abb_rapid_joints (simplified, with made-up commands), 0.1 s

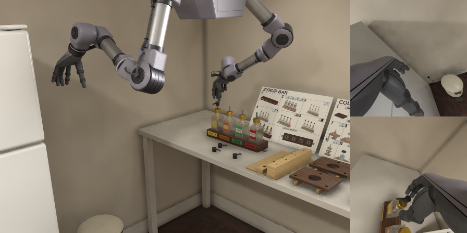R joints -45 28 104 -22 -39 83, 216 -457 240, 4 4 -100, 73 -69 1, 43, tips 15 18 125, 23 76 126, 5 76 125, -11 40 66, -27 38 60. L joints -5 21 128 15 -84 13, 430 331 446, 0 0 -100, -100 0 0, 96, tips 15 12 123, 26 -105 124, 5 -106 125, -16 -106 122, -40 -102 103. Torso joints 781. Base. Camera -678 1200 703, 56 -78 -29, -82 -57 -4
T_ROB_R: MoveAbsJ [-44.8,27.6,103.6,-21.7,-38.8,82.8], v10, fine, tool0;
T_ROB_R: g_MoveTo 43.3;
T_ROB_R: Set_thumb [15.5,17.7,124.5];
T_ROB_R: Set_index [23.1,76.0,125.5];
T_ROB_R: Set_middle [5.0,76.0,125.4];
T_ROB_R: Set_ring [-11.3,40.3,65.6];
T_ROB_R: Set_little [-27.1,38.0,59.6];
T_ROB_L: MoveAbsJ [-5.3,20.6,128.4,15.2,-84.5,12.7], v10, fine, tool0;
T_ROB_L: g_MoveTo 96.0;
T_ROB_L: Set_thumb [15.0,12.0,123.1];
T_ROB_L: Set_index [25.9,-105.4,124.4];
T_ROB_L: Set_middle [5.0,-106.2,125.3];
T_ROB_L: Set_ring [-16.1,-106.3,121.7];
T_ROB_L: Set_little [-39.7,-102.0,103.2];
Set_torso [781.1];
Set_base [0.0,0.0,0.0];

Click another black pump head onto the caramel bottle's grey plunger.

T_ROB_R: MoveAbsJ [-48.4,29.6,101.0,-18.7,-22.2,68.6], v200, fine, tool0;
T_ROB_R: g_MoveTo 43.2;
T_ROB_R: Set_thumb [15.6,17.8,124.6];
T_ROB_R: Set_index [23.0,76.0,125.5];
T_ROB_R: Set_middle [5.0,75.9,125.3];
T_ROB_R: Set_ring [-11.4,40.3,65.8];
T_ROB_R: Set_little [-27.2,38.0,58.8];
T_ROB_L: Set_thumb [15.0,11.9,123.1];
